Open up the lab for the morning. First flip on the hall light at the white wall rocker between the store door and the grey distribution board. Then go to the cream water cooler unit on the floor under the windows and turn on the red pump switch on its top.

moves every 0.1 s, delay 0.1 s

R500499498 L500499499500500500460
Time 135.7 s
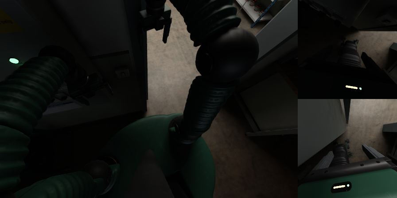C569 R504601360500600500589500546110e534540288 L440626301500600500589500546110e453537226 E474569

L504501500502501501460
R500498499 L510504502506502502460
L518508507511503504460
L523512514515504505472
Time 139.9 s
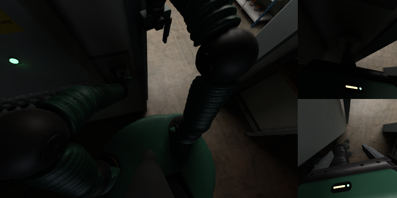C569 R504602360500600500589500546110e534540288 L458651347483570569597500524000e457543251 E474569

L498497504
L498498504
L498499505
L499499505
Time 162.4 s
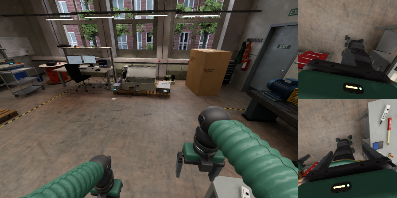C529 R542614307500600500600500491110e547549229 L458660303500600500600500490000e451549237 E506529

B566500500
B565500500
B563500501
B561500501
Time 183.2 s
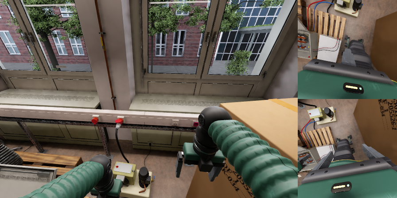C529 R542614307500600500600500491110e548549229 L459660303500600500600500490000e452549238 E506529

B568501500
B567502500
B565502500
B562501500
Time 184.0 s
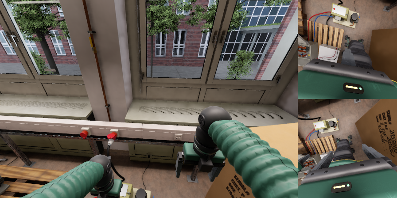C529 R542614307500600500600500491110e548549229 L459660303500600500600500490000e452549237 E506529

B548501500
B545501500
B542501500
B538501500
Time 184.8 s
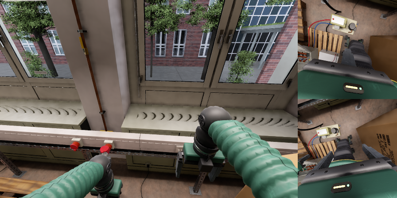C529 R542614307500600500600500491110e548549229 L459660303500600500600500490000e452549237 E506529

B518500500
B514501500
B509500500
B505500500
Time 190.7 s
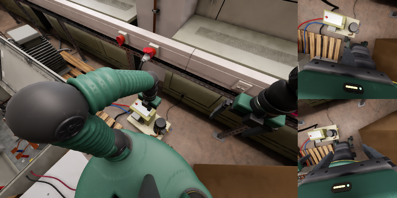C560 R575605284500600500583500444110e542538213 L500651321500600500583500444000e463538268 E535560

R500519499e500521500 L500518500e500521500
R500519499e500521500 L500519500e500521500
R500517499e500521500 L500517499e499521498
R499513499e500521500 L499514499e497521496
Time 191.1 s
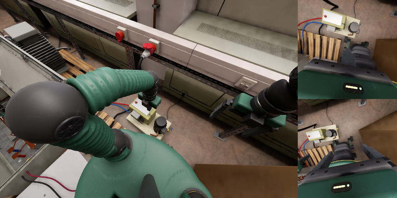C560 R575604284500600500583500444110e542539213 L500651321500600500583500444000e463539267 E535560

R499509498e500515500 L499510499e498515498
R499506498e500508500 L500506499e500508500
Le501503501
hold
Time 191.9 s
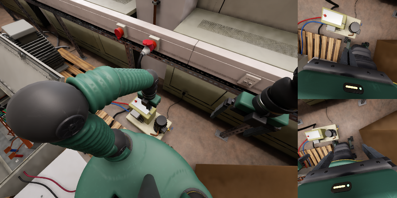C560 R575603284500600500583500444110e543539214 L498653324500600500585500447018e465539271 E535560

L484532533500488500500
L482534535501487500500
L482535535501486500500
L482535536501485500500
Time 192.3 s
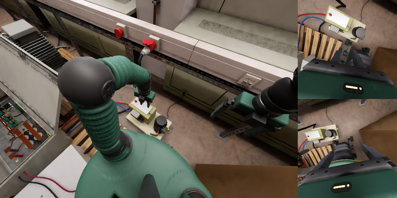C560 R575603284500600500583500444110e542539213 L491667338500600499593500464039e473542288 E535560

L482536535501485500500
L482536535502485500500
L483536535502485500500
L484536534501484500500
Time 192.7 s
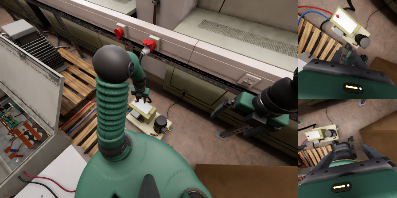C560 R575603284500600500583500444110e542539213 L484683353500600499599500485039e478551308 E535560

L484537534501484500500
L484538533501483500500
L484538533502482500500
L485538532502482500500
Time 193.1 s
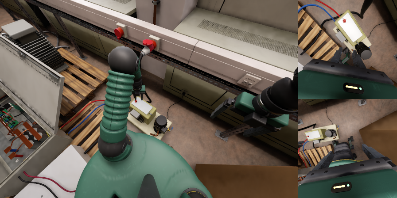C560 R575603284500600500583500444110e542539213 L477700367500600499600500510039e479566325 E535560

L486538531501481500500
L487538530501481499500
L487537528501481499500
L488535525502481500500
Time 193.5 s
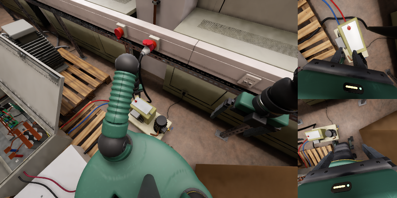C560 R575603284500600500583500444110e542539213 L470717379500600499593500536039e477583337 E535560

L489534523502481500500
L491533522501481500500
L492532520501481500500
L493531518501481500500
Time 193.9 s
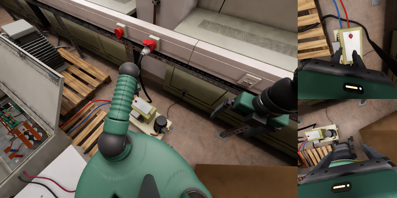C560 R575603284500600500583500444110e542539213 L466732388500600499580501560039e476600343 E535560

L493531516501481500500
L494531514501482500500
L496531512502485500500
L497528510502491500500
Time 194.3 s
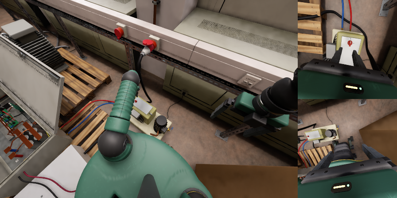C560 R575603284500600500583500444110e542539212 L463746394500600499562501578039e475618345 E535560

L498523507
L499513503
hold
hold
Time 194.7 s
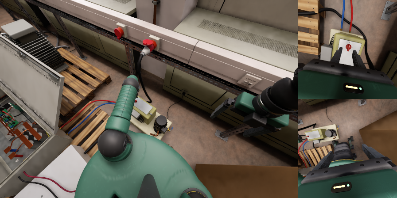C560 R575603284500600500583500444110e542539212 L462753396500600500560500580039e473626345 E535560

hold
L500498500
L500500500500500500496
L501510501
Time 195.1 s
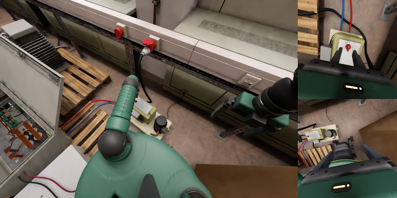C560 R575603284500600500583500444110e542539213 L462753396500600500560500580038e473626345 E535560

L502519502500500500490
L501523501
L501521500501500500496
L501516500
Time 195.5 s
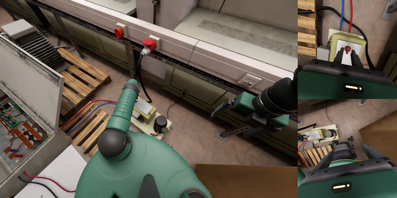C560 R575603284500600500583500444110e542539212 L463762397500600500560500580024e472638343 E535560

L500511500
L500505499
hold
hold
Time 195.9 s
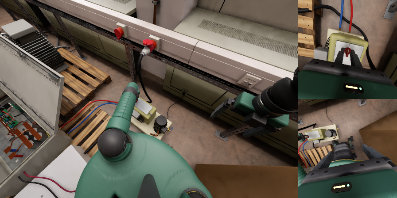C560 R575603284500600500583500444110e542539212 L463766397500600500560500580024e471642341 E535560

L500498500500500500476
L500498500
hold
hold
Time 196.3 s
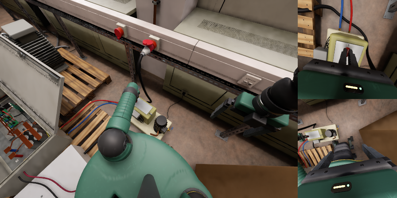C560 R575603284500600500583500444110e542539213 L463766397500600500560500580008e470643341 E535560

L500498499500502500500
L500498499500510500500
L500498499500520500500
L500498499500530500500
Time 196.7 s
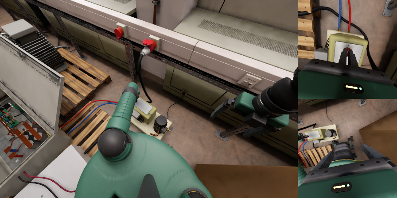C560 R575603284500600500583500444110e542539213 L463766397500600500571500571008e470642341 E535560

L500498499500537500500
L500498499500542500500
L500498499500543500500
L500498499500543500500
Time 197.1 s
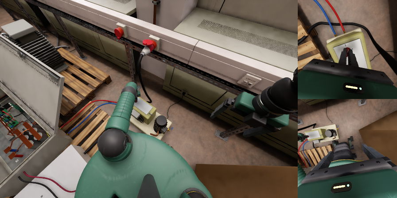C560 R575603284500600500583500444110e542539213 L463766397500600500598500520008e468642342 E535560

L500498499500543500500
L500498499500542500500
L500498499500540500500
L500498499500534500500
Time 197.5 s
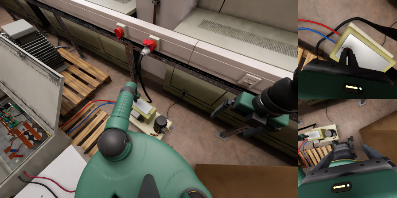C560 R575603284500600500583500444110e542539213 L463766397500600500592500460008e466641342 E535560

L500498499500527500500
L500498499500515500500
hold
hold
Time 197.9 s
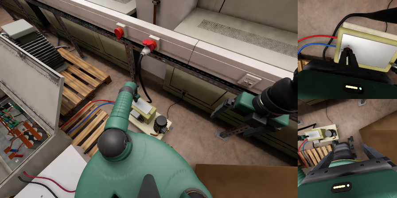C560 R575603284500600500583500444110e542539213 L463766397500600500580500440008e465641342 E535560

L500498499500502500518
hold
hold
hold
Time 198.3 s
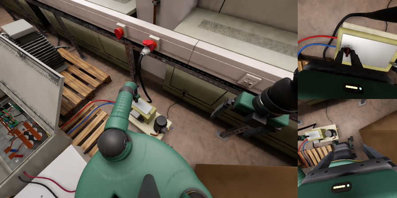C560 R575603284500600500583500444110e542539213 L463766397500600500579500439026e465641342 E535560

L500496499500500500519
L500486499
L500474498500500500540
L501460494500500500540
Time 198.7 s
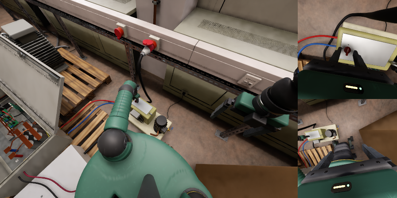C560 R575603284500600500583500444110e542539212 L463761397500600500579500439059e465634344 E535560

L502452488500500500540
L504449481500500500536
L505453476e508443498
L504464476
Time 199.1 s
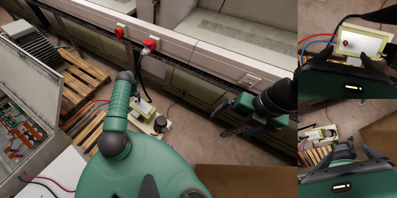C560 R575603284500600500583500444110e543539213 L464742390500600501579500438110e467608345 E535560

L503476480
L502488488
L501495495
hold
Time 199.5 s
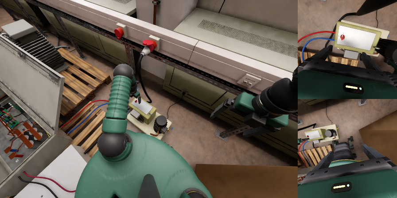C560 R575603284500600500583500444110e542539213 L465736385500600501579500438110e468600344 E535560

hold
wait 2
L501498500
hold
L501498500
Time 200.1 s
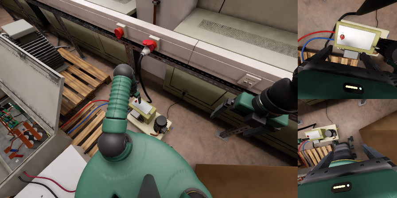C560 R575603284500600500583500444110e542539213 L465736385500600500579500438110e469600344 E535560

hold
hold
hold
hold
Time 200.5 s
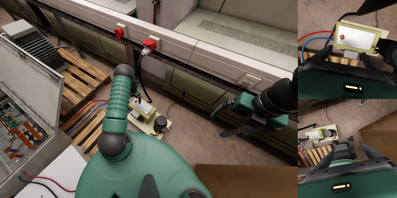C560 R575603284500600500583500444110e542539213 L465736385500600500579500438110e469600344 E535560

hold
hold
hold
hold
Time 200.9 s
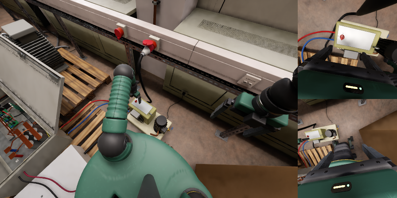C560 R575603284500600500583500444110e542539213 L465736385500600500579500439110e469600344 E535560

done
